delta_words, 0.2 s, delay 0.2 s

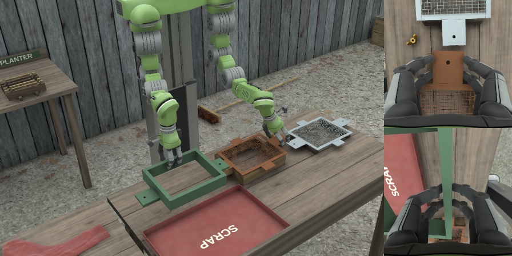R -131 966 1326, 0 100 0, -55 0 83, 8, tips 18 -11 146, 18 13 146, -18 13 146, -18 -11 146. L 341 1065 1613, 35 91 22, 50 1 -86, 55, tips 19 36 147, 18 -35 147, -18 -36 146, -18 36 147. Base. Camera 1150, -3 52 85, 100 5 0

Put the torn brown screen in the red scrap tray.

R up 1 tipaway 0 close 8t501532478i501456469m501456468r501545467 L up 8 tipnear 1 tipleft 2 close 16t500494499i500508499m500506499r500492498 B500500500
